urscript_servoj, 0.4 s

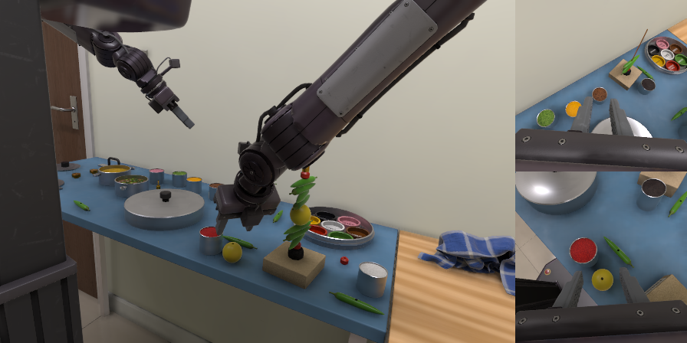R joints 41 67 -123 117 16 -18 37, 221 -148 904, 29 49 -82, 86 -50 0, 54. L joints 7 82 -56 135 -2 -31 65, 387 181 1067, 60 -34 -72, -50 -87 0, 25. Torso joints 946. Base. Camera -233 -510 1188, 79 55 -27, 59 -81 7
servoj([0.7102, 1.1668, -2.1536, 2.0390, 0.2724, -0.3165, 0.6399]) # right
rq_move(131) # right
servoj([0.1191, 1.4309, -0.9768, 2.3480, -0.0428, -0.5426, 1.1265]) # left
rq_move(197) # left
set_torso([0.946])
set_base([0.000, 0.000, 0.0000])

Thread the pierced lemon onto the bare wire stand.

servoj([0.7003, 1.1495, -2.1490, 2.0151, 0.2767, -0.3117, 0.6462]) # right
servoj([0.1197, 1.4302, -0.9765, 2.3469, -0.0447, -0.5422, 1.1275]) # left
